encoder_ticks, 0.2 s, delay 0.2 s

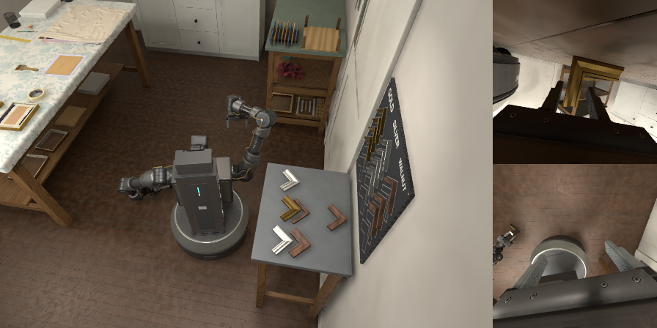R joints 163 25 -125 107 -78 61 158, 393 -233 682, 0 0 -100, 0 -100 0, 110. L joints 26 57 -101 66 42 50 -119, 384 365 61, 43 -87 -26, 90 44 0, 44. Torso joints 106. Base. Camera -1126 -206 2198, 62 -3 -79, -7 -100 -1
3902,2331,627,3269,1165,2744,3846,110,2342,2697,893,2796,2527,2616,692,44,106,0,0,2048

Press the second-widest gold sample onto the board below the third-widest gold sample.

3902,2331,627,3269,1165,2744,3846,110,2346,2683,891,2792,2520,2605,687,44,106,0,0,2048
